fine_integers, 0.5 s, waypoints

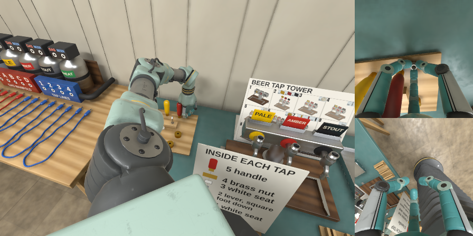R 395 -258 371, 0 0 -100, -99 14 0, 24, tips 0 -20 147, 17 10 147, -17 10 146. L 376 687 25, 0 0 -100, 97 -26 0, 11, tips 0 13 146, 12 -7 146, -12 -7 146. Base. Head 67 44. Camera 57 77 664, 28 66 -70, 92 -40 0
39538,-25804,37069,20516,-23739,-22,2360,0,-1997,14694,1697,1032,14651,-1704,963,14636,37570,68732,2456,-24903,-19114,30,1105,0,1317,14630,1172,-667,14641,-1211,-688,14628,0,0,0,11623,7696

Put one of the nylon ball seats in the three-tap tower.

39547,-25799,37067,20521,-23743,-32,2329,0,-2024,14692,1626,993,14634,-1692,968,14640,37672,68521,5324,-24904,-19124,41,0,0,637,14240,272,-167,14141,-284,-134,14074,-1,1,-5,11603,7696
